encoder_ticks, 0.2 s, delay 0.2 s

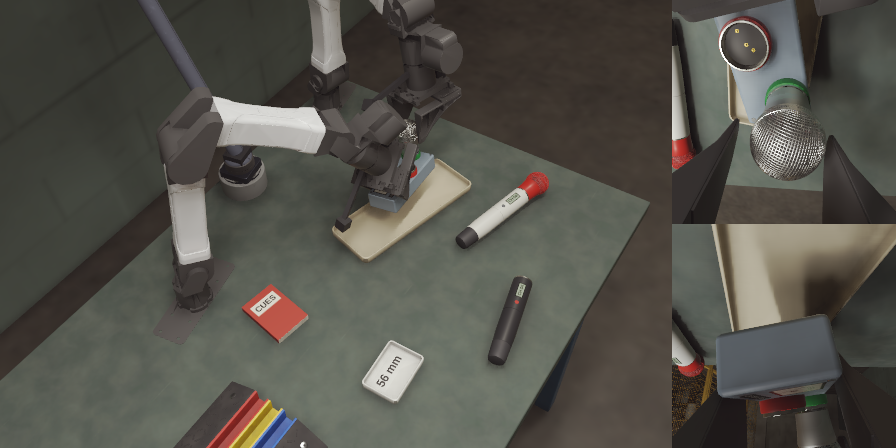R joints 46 9 108 27 75 -35, 339 18 938, 20 59 -78, -98 12 -16, 62. L joints 25 1 97 70 92 84, 335 130 1001, 19 -6 -98, -84 51 -19, 64. Camera 704 -859 1960, -32 57 -76, 91 42 -7
2570,2153,3275,2355,2898,1649,62,2329,2063,3152,2847,3089,2999,64

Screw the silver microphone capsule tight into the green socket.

2570,2153,3275,2353,2900,1653,52,2327,2050,3166,2842,3091,3054,45
